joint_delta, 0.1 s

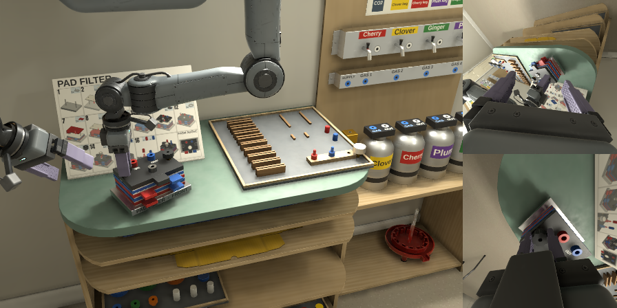R joints 0 8 -90 97 10 -89 -10, 55 95 114, 0 0 -100, 100 -1 0, 31. L joints -51 63 -90 117 57 11 30, -139 175 244, 41 -54 -73, 35 84 -43, 94. Torso joints 738. Base. Camera -954 -77 735, 85 -9 -51, -12 -99 -1

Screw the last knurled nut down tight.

R500495479494617502659470 L500500500500500500500500 B500500500
